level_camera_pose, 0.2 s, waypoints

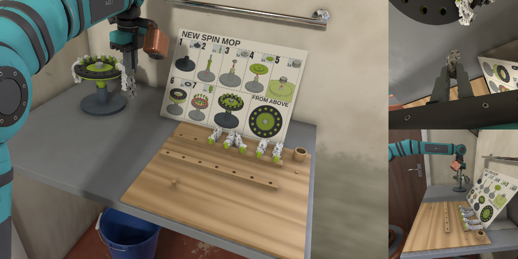R -166 366 844, 0 100 -1, 54 0 84, 13. Camera 545, 4 56 83, 100 -7 0
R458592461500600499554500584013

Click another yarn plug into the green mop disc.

R448591468500600500558500582000
